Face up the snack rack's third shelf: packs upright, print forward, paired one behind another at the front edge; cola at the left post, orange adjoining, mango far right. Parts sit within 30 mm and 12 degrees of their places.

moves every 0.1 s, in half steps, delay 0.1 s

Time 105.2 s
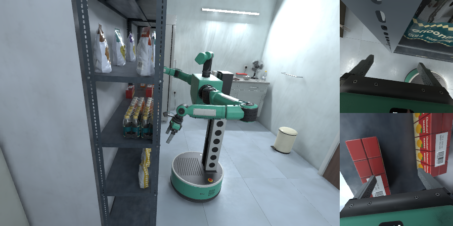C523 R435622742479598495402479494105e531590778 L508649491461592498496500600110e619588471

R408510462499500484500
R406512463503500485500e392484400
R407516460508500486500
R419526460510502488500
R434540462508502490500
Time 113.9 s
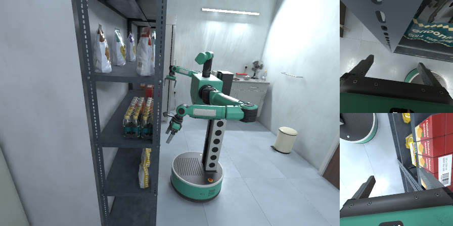C523 R511626750488599491401488500110e601595788 L507649491461592498496500600110e618588471

done
